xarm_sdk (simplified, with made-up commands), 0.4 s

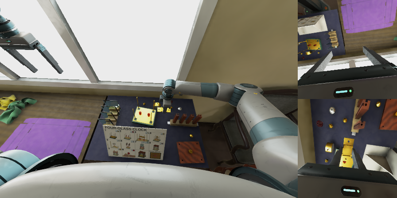R 524 -87 957, 0 0 -100, -100 0 0, 38. L 510 554 1307, 0 0 -100, 0 100 0, 128. Base. Camera 129 7 1635, 58 4 -81, 7 -100 0
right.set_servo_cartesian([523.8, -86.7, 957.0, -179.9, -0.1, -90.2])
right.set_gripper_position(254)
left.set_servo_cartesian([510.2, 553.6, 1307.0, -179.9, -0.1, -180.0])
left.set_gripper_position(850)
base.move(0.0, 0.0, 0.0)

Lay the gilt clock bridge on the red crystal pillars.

right.set_servo_cartesian([519.1, -26.2, 1024.7, -179.9, -0.2, -93.2])
right.set_gripper_position(187)
left.set_servo_cartesian([509.8, 553.5, 1307.1, -180.0, 0.0, -180.0])
base.move(0.1, 0.1, 0.0)
